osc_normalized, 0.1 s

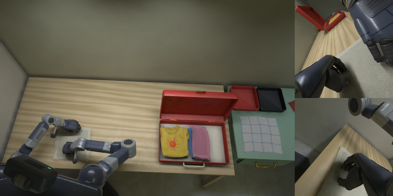R 315 42 797, 1 0 -100, 9 100 0, 30, tips 15 24 125, 21 69 126, 4 69 125, -13 69 122, -28 71 109. L 475 45 796, 1 -1 -100, -6 100 -1, 25, tips 15 -28 124, 21 -68 125, 4 -68 125, -13 -65 122, -28 -67 109. Base. Camera -108 -444 2450, 46 -2 -89, 0 -100 3

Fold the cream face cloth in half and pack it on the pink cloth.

[0.000, 0.000, 0.000, 0.000, 0.000, 0.000, 0.43, 0.000, 0.000, 0.000, 0.000, 0.000, 0.000, 0.000, 0.000, 0.000, 0.000, -0.020, 0.000, 0.000, -0.021, 0.000, 0.000, 0.000, 0.000, 0.000, 0.000, 0.000, 0.85, 0.001, -0.023, -0.010, 0.001, 0.012, -0.009, 0.000, 0.011, -0.005, 0.000, 0.000, 0.000, 0.000, 0.000, 0.000, 0.000, 0.000, 0.000]
